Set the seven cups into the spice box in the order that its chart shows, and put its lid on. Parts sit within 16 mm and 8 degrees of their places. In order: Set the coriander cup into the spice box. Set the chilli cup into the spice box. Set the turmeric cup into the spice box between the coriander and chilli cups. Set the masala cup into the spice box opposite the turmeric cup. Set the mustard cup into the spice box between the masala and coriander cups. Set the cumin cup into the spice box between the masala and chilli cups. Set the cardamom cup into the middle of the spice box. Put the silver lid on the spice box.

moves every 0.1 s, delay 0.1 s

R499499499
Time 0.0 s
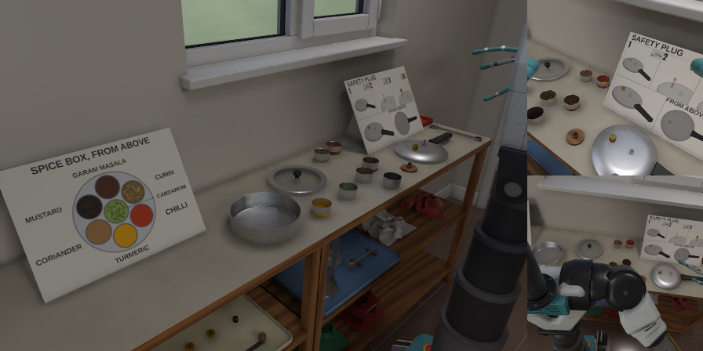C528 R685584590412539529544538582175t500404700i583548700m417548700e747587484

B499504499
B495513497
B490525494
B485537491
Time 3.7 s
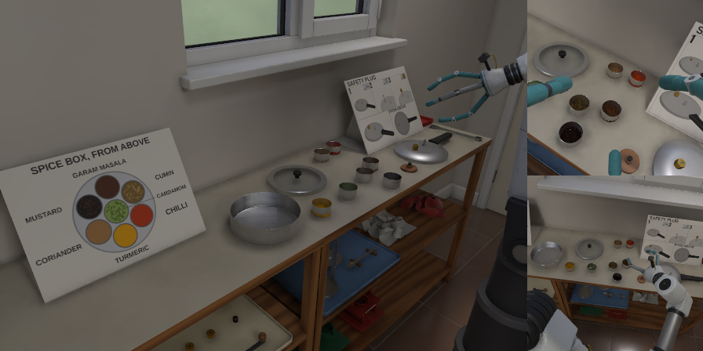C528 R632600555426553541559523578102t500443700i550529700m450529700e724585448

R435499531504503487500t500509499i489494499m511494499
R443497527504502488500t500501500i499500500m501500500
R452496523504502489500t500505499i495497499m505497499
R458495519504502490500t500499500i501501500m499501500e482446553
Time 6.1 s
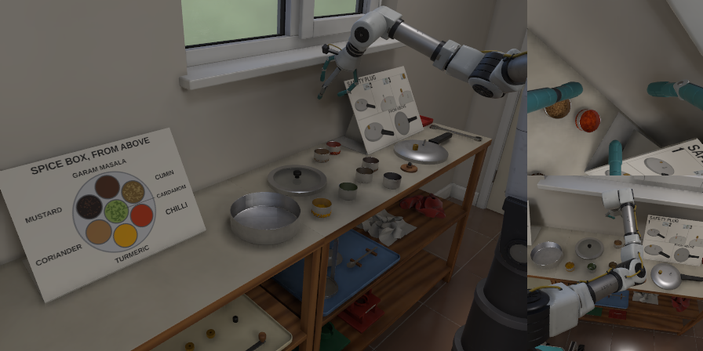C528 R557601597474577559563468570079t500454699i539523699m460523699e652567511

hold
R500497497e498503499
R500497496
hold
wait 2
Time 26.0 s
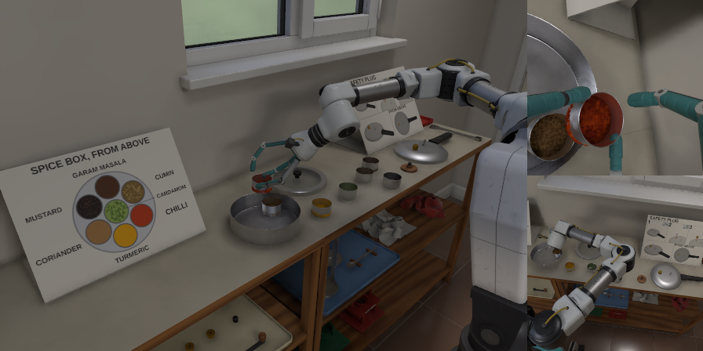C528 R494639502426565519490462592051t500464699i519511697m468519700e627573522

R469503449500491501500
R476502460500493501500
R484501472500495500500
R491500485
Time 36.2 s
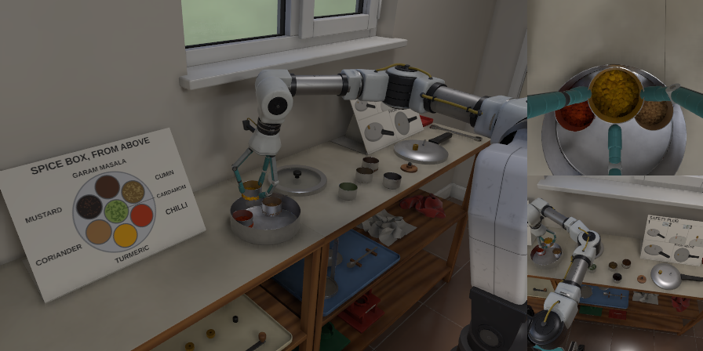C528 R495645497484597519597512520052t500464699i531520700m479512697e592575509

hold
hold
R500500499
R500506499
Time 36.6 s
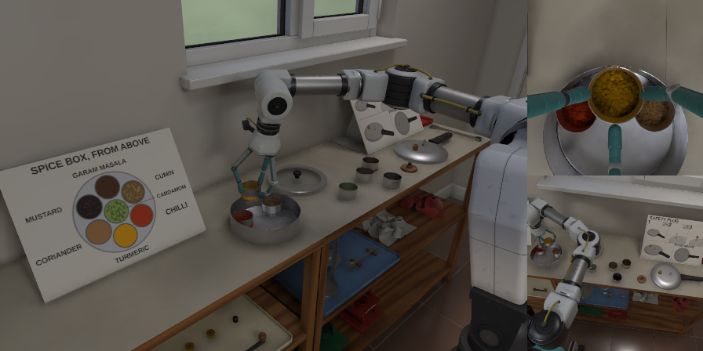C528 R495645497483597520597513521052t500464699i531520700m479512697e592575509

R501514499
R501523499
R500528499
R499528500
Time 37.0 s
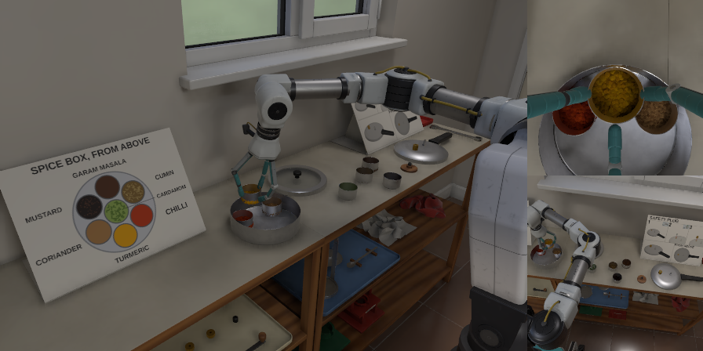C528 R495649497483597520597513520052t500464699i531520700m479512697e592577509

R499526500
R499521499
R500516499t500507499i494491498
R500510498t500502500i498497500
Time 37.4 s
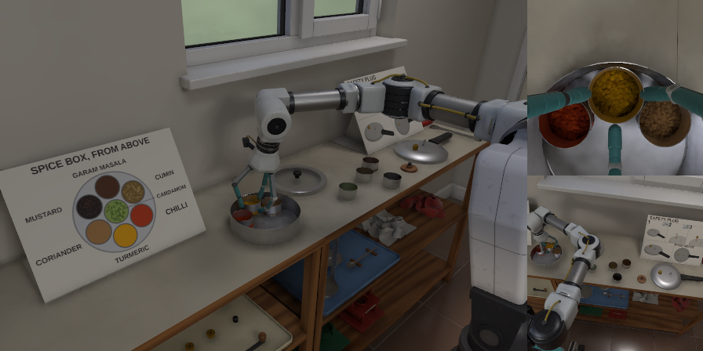C528 R494658497483597520597513520052t500464699i531520700m479512697e592581508

Rt500499500i501500500
Rt500499500i501500500m499501500
Rt500498500i501501500m498501500
Rt500498500i502501500m497502500
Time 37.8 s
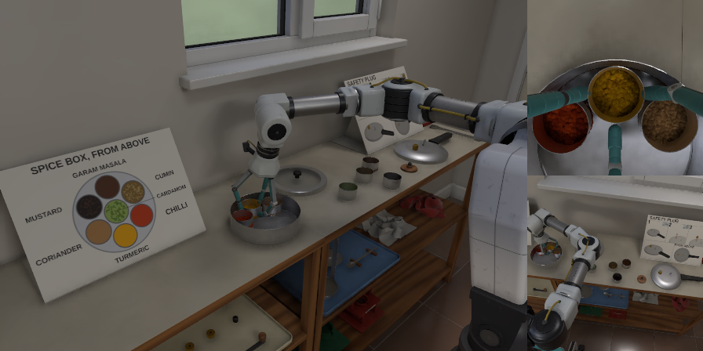C528 R494661497483597520597513521054t500462700i533521700m479512697e592583508

Rt500494500i505502500m492504501
Rm488507502
Rt500498500i502500500m488507502
hold
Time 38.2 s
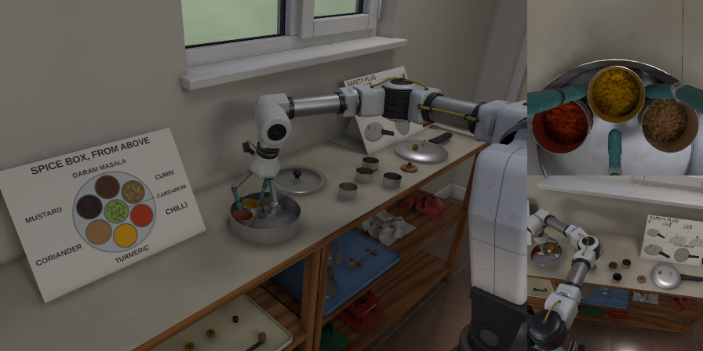C528 R494661497483597520597513521067t500457700i537523700m471516698e592583508

hold
Ri499499500
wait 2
R500489499
R500478499
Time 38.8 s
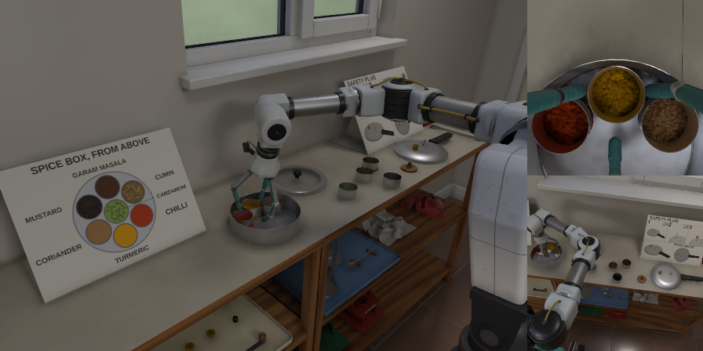C528 R494661497483597520597513521071t500458700i537522700m464521699e592583508

R500461499499498499500
R501449500498497499500t500497500i502501500m497502500
R508444506497495498500t500496500i503502500m496503500
R516446514497494497500
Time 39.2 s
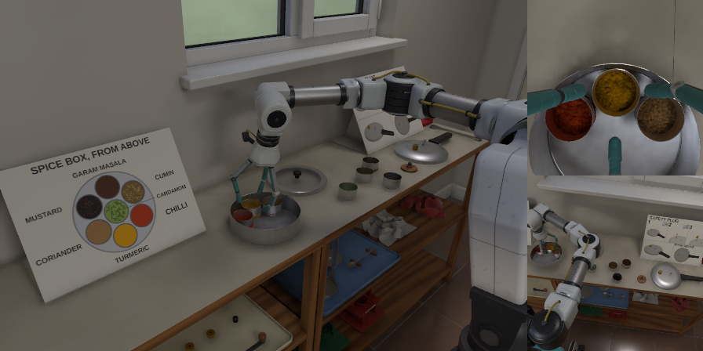C528 R494651497483597518597512522072t500457700i537522700m464521699e592578509

R530461526497493497500i502501500m498501500
R541477536497493497500
R549490542497493497500
R552495545497493497500
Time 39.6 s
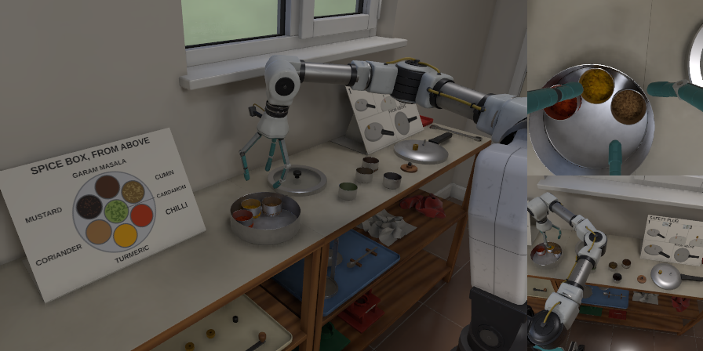C528 R503637505485598514595511529079t500454700i540523700m460523699e601572513

R552497545497493496500
R552498545497493496500
R551499544497494496500
R551501544497494497500
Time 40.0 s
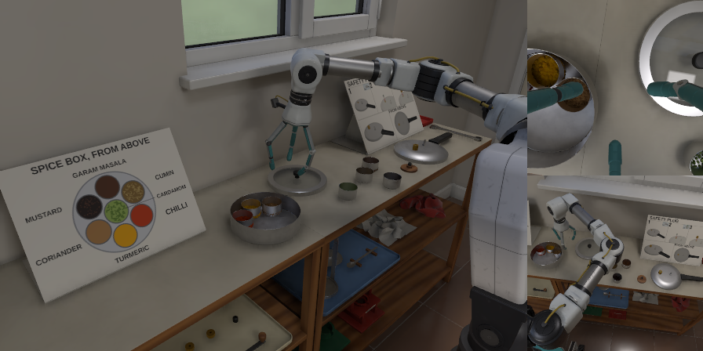C528 R521636520487599509593509536079t500454700i540523700m460523699e618573520

R551502544497494497500e545503508
R552503545497493497500e543502506
R552504545497493497500
R551506545497494497500
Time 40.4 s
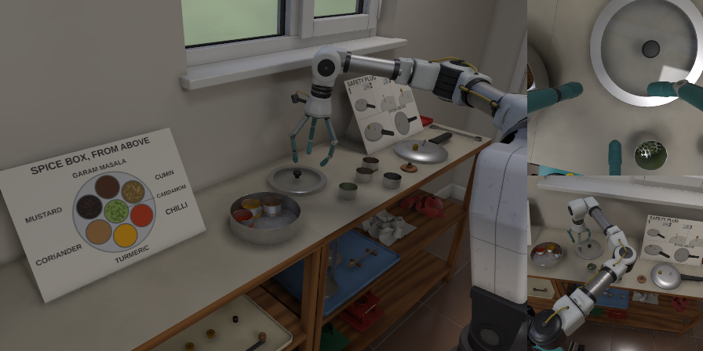C528 R539637535490599505590507543079t500454700i540523700m460523699e634574523

R551507545497494497500
R551508544497494497500
R551508544497493497500
R551509544497494497500
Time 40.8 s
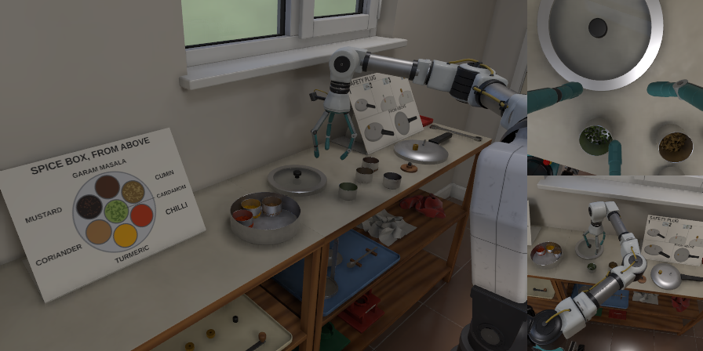C528 R556639550493600500587506549079t500454700i540523700m460523699e647576524

R551511544498494497500
R551512544498494497500
R551513543498494497500
R550514543498494497500
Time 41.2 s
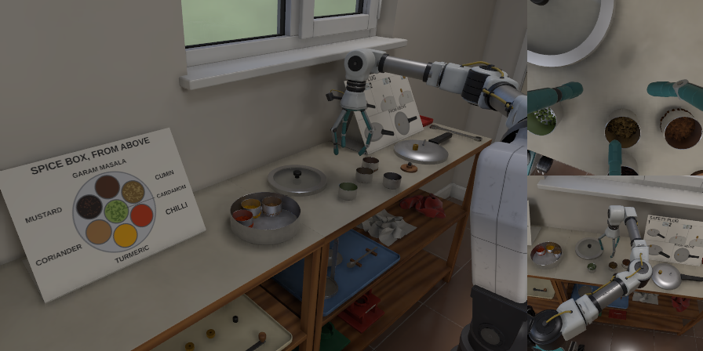C528 R574643565496600496583506555079t500454700i540523700m460523699e655577523

R547514540498494497500
R542513536498494497500
R533510527
R522507519499497498500
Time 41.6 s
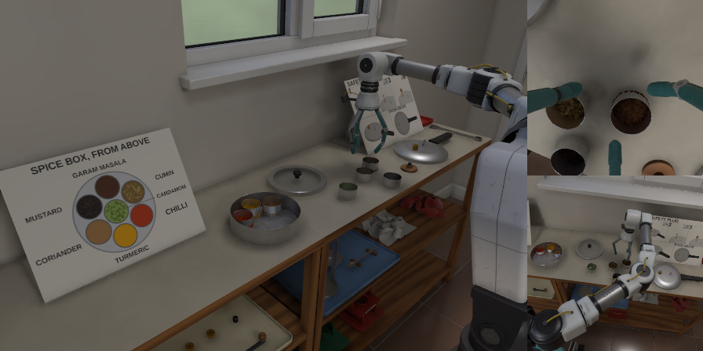C528 R591648579499600492579505561079t500454700i540523700m460523699e657579523

R513503510
hold
hold
R500498498
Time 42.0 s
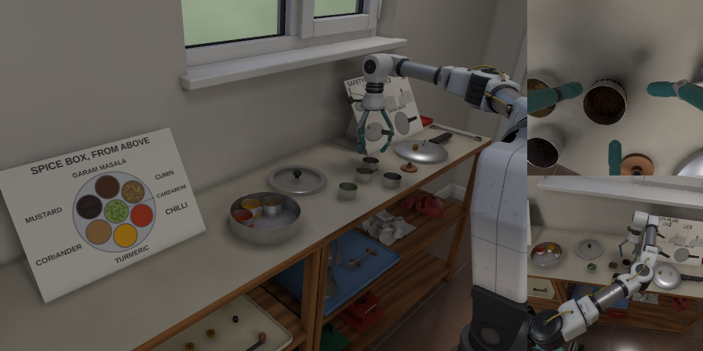C528 R597651584501600491578505563079t500454700i540523700m460523699e656579523

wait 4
R500498498
hold
hold
R500503498
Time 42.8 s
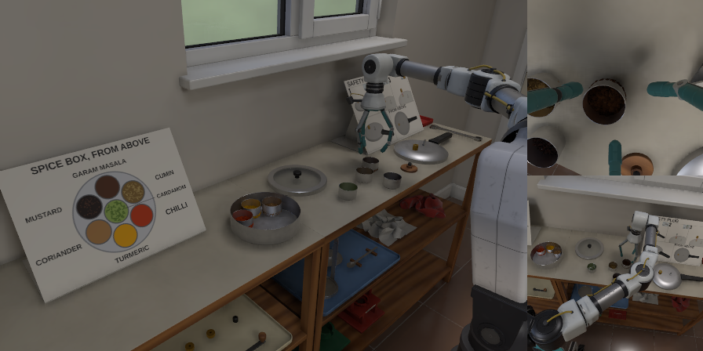C528 R597650584501600491578504563079t500454700i540523700m460523699e656579523

R500510497
R500516497
R500519497
R500518498
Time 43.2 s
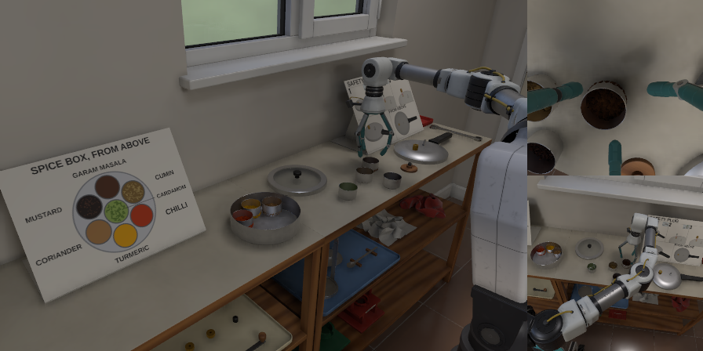C528 R597655584501600491578504563079t500454700i540523700m460523699e656581523

R500517498t500503500i498498500m502499500
R500512498t500504499i495497499m505497499
R500507498t500502500i498499500m502499500
hold
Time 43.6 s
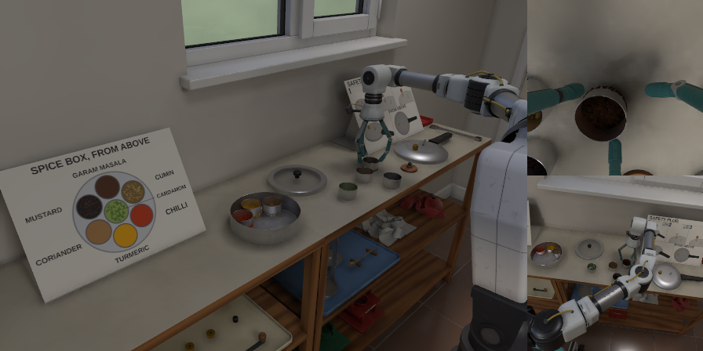C528 R597660584502600491578504563072t500457699i537521699m463521699e656583523

hold
R500499498
Rt500506500i495497500m505497500
Rt500511500i490494500m510494500
Rt500504499i495497499m505497499
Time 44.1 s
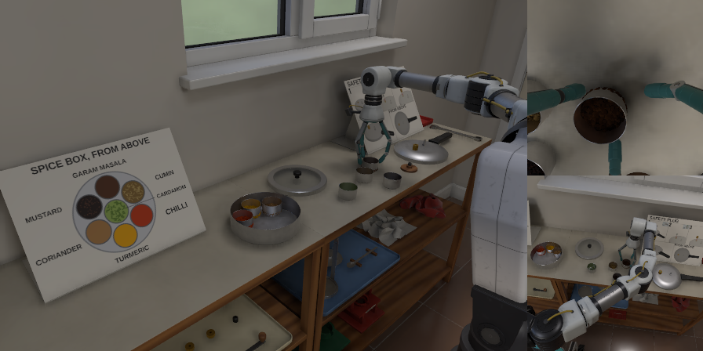C528 R597661583501600491578504563069t500459700i535520700m464520699e656584523

Rt500506499i491495498m509495498
R500493499t500507499i493496498m510493498
R500483498t500510498i492495498m510492498
R499468496500499500500t500510498i494496499m509490498
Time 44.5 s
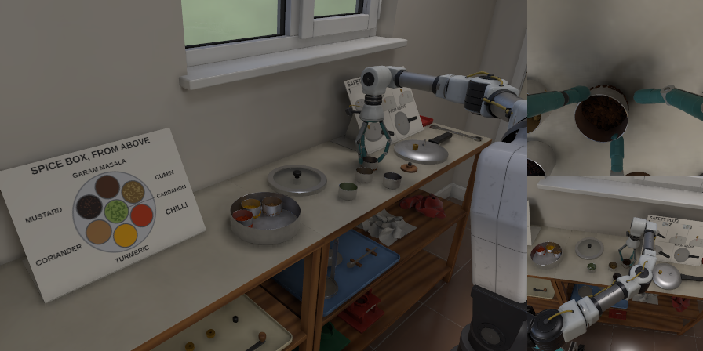C528 R597660584501600491578504563055t500463699i525514698m470521699e656584523

R496453493500497500500m508488498
R487450483500494500500i498499500
R475459468500492500500t500508499m508487498e498483500
R464474455500491500500
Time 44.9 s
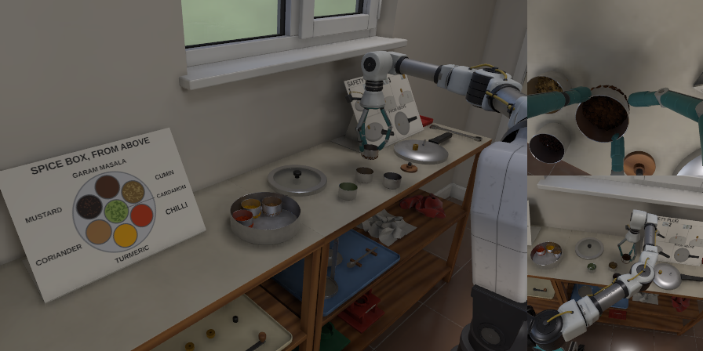C528 R594646581501600491575505566051t500464699i520511697m469521699e657579523

R458485447500491500500
R455490444500492500500
R454493443500492500500
R454494443499492500500
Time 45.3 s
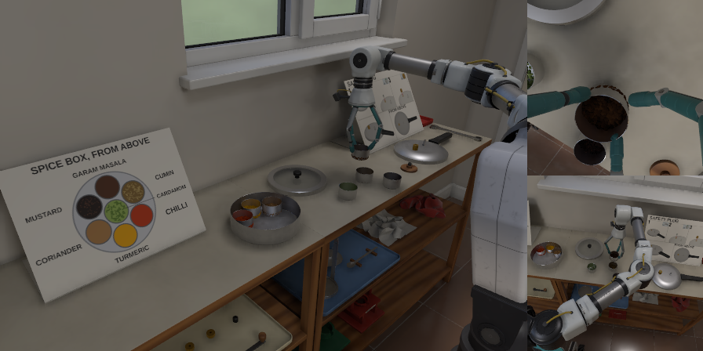C528 R580641564502600492568504573052t500464699i520512697m469520699e655576523

R454496443499492500500
R455496443499492500500
R455497443500492500500
R455497443500492500500
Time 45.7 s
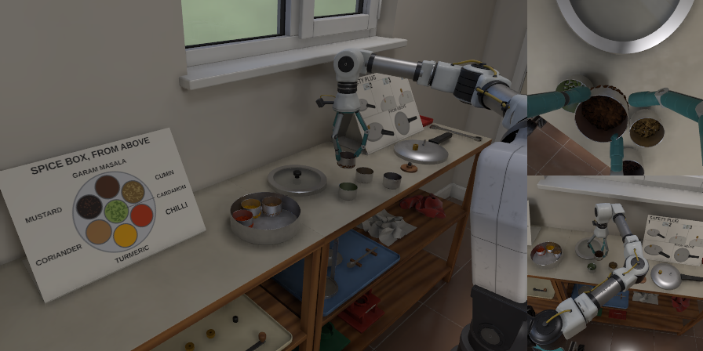C528 R565640546503600492561504580052t500464699i520512697m469520699e648576524

R454498443500493500500e465499498
R454499443499493500500e461499497
R455500444499493500500m508487498
R455500444499492500500
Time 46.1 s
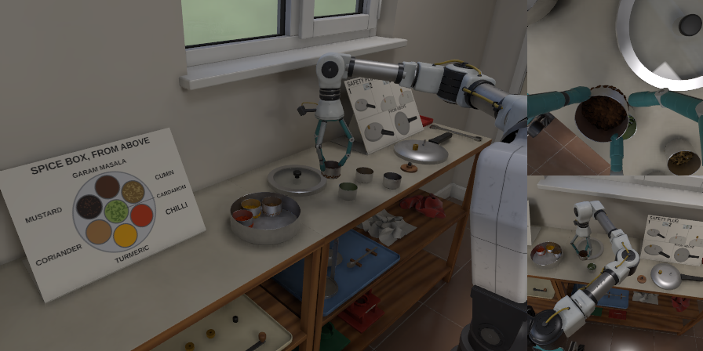C528 R549640527504600493553504584052t500464699i520512697m469520699e636576523

R454501444500492501500
R454501443500492501500
R455502443500493501500
R455503443500493501500
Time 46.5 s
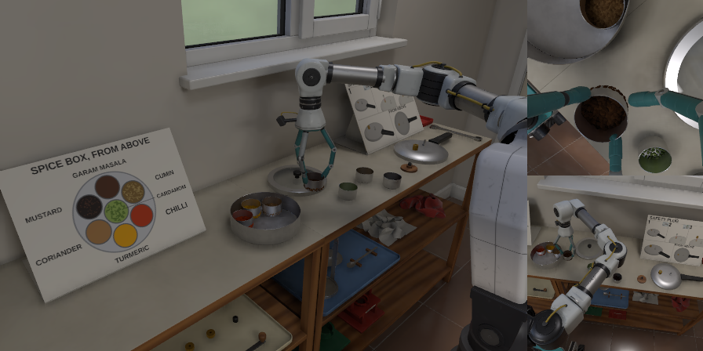C528 R533641509505600493545504589052t500464699i520512697m468519699e620576521

R455503444500493501500
R456504445500493500500
R459504448500493500500
R465504456500494500500
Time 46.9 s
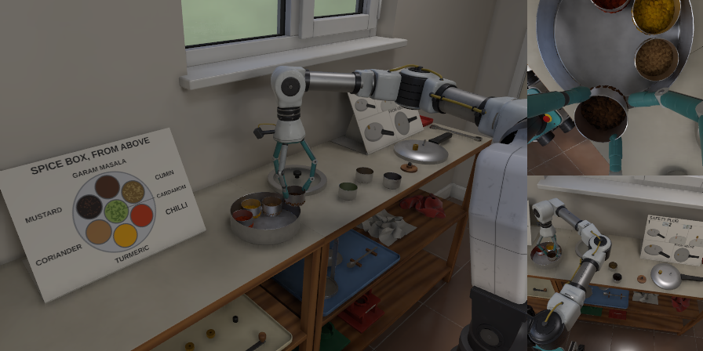C528 R518642491505600493538504592052t500464699i520512697m468519699e603577515

R474502467500496501500
R484501480500497501500
R493500490
hold
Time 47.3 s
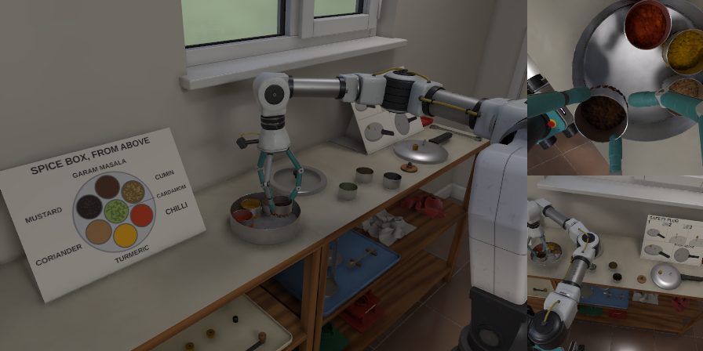C528 R509644480506600494533504594052t500464699i520512697m468519699e591577508

hold
hold
hold
hold
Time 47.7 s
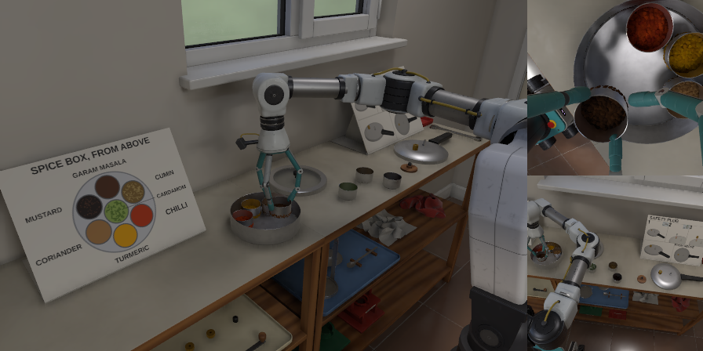C528 R509644480505600494533504594052t500464699i520512697m468519699e591577508

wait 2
R501507499
R502515499
R502524499
R502528498
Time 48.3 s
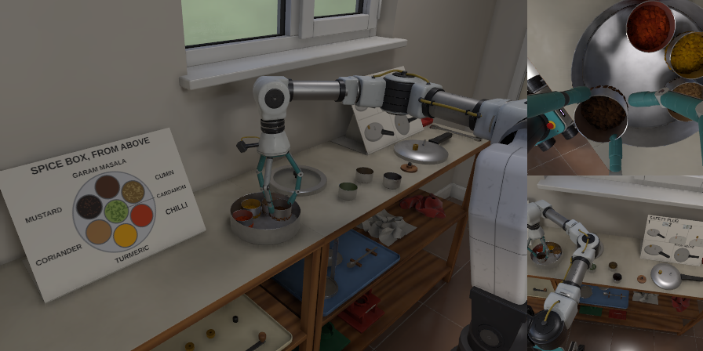C528 R509647480505600493533505594052t500464699i520512697m468519699e591579508

R501528497
R501527497
R501521498
R501517498t500506499m507491498
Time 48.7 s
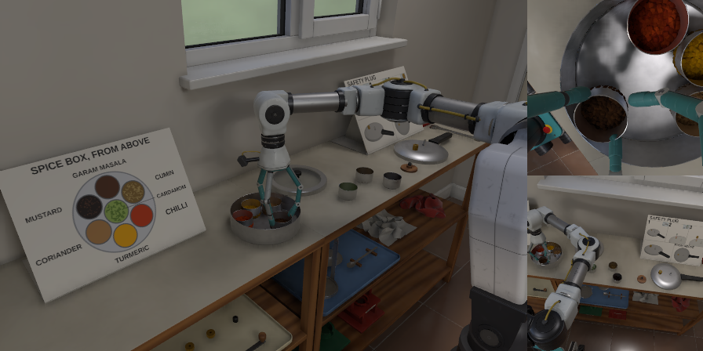C528 R509656480505600494533504594052t500464699i520512697m468519699e592583508

Rt500502500m503497500
R500504499t500499500m499500500
Rt500499500i501501500m499501500
Rt500498500i502501500m498501500
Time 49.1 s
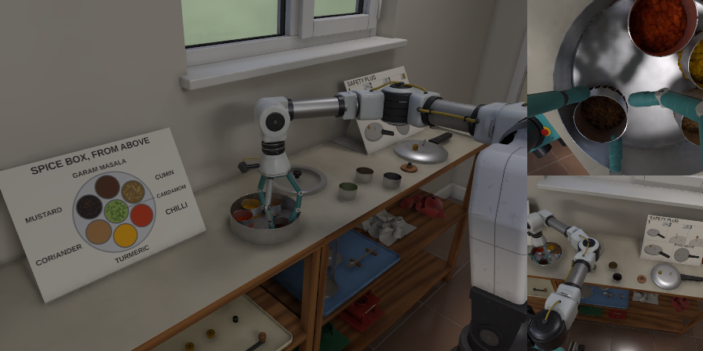C528 R510660480505600493533505594054t500462699i520512697m467520700e592586508

Rt500498500i503502500m498501500
Rt500494500i508504501m495502500
Rt500496500i513507502m496501500
Rt500498500i512507502m499500500
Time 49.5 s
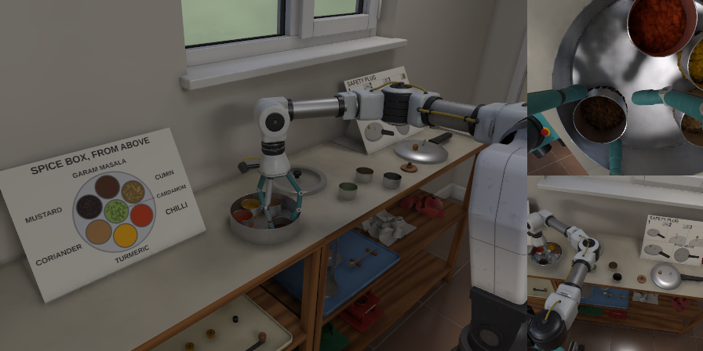C528 R509660480505600493533504594064t500458699i526515698m463522700e592586508

Rt500501500i508505501
hold
Ri502501500
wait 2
R500489499
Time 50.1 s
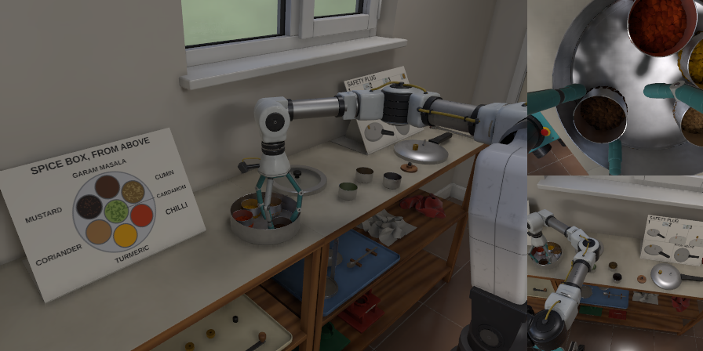C528 R509660480505600493533505594072t500457699i536521699m463522700e592586508

R501478499
R503461501500501500500
R508452504500502499500t500497500i503502500m498501499
R521456515t500496500i504502500m497502499
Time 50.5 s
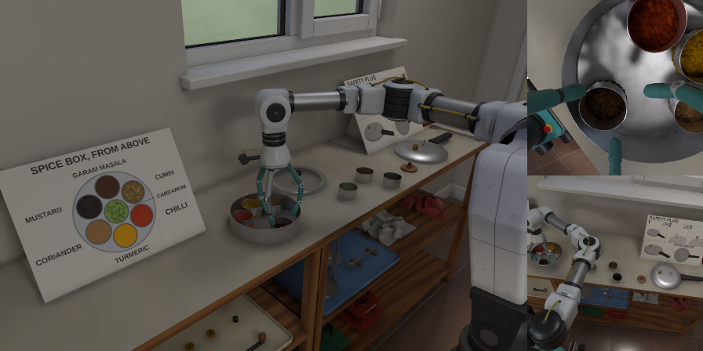C528 R510650481505600493533504594073t500457699i537521699m463522700e593581509

R536469527500503499500m497502500
R549482536e550491526
R554490540500503500500e556495526
R556494541e560497524
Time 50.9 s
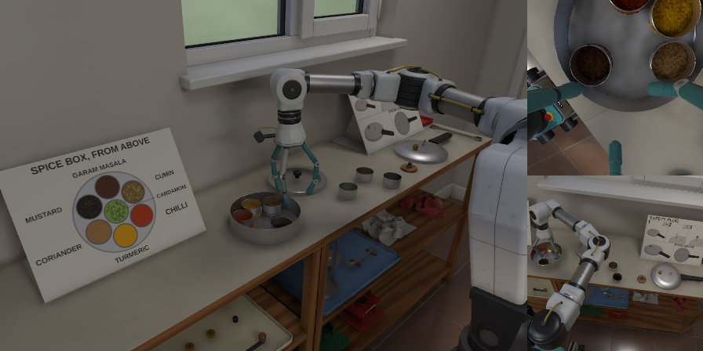C528 R522642489505600493536504593080t500454699i540523699m460524699e602577514

R555496541500503500500
R555498541500503499500
R555498541500503499500
R555500540
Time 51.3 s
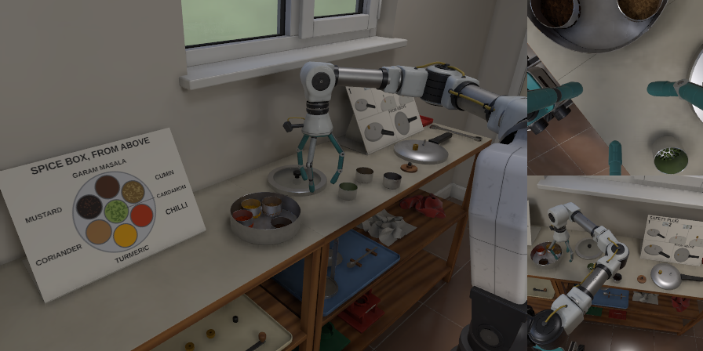C528 R541641504504600493539505592080t500454699i540523699m460524699e623576522

R555501541500502499500
R555503541500502499500
R555504541500503499500
R556505540
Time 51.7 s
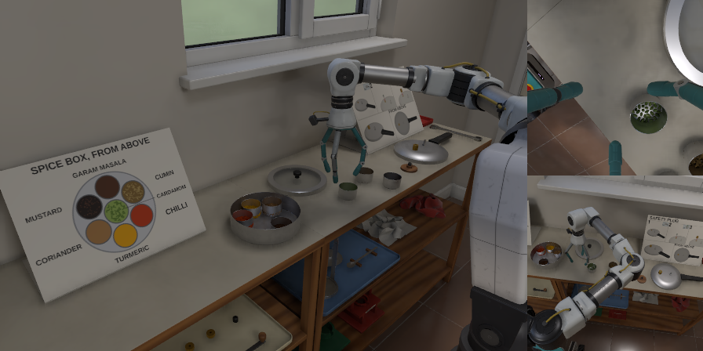C528 R560642518505600493541505591080t500454699i540523699m460524699e643577524

R556506540500503500500e554501495
R555506540
R555507541501503500500
R554509541
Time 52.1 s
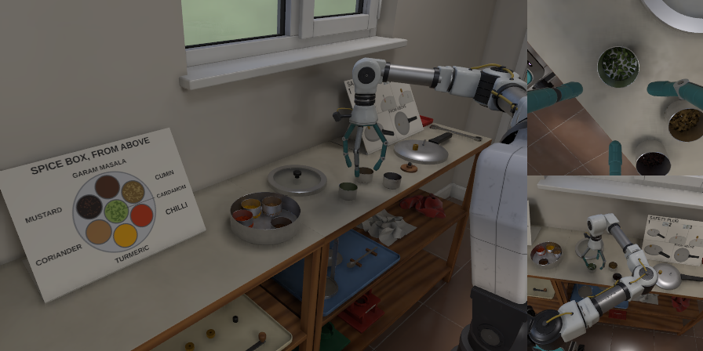C528 R579644532504600492544505590080t500454699i540523699m460524699e661578522

R554510540500502499500
R551510538500502499500
R547509534500502499500
R536508526
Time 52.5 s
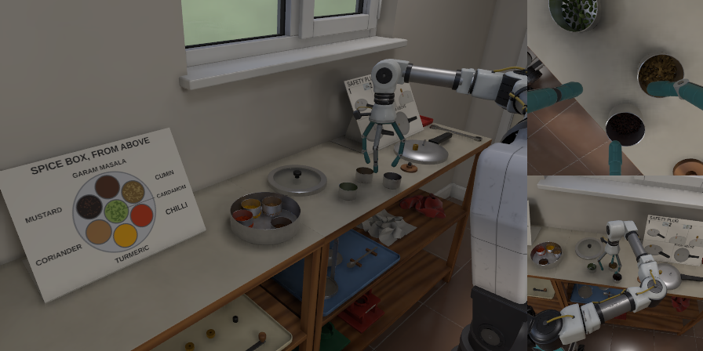C528 R597648545504600492546505588080t500454699i540523699m460524699e676579519

R525505518501501500500
R513502509501501500500
hold
hold
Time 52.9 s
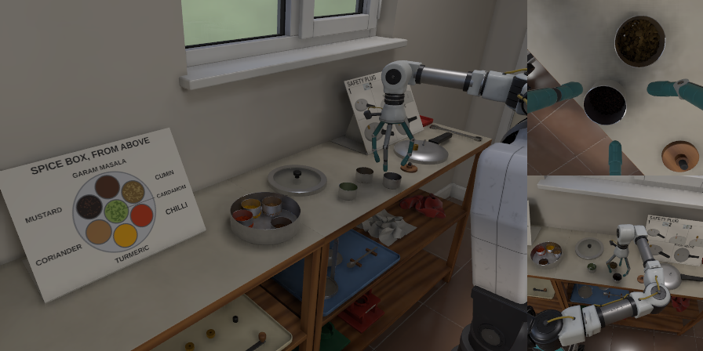C528 R606650551504600492547505588080t500454699i540523699m460524699e682580516

hold
R500505498
R500511498
R501517498
R501519499
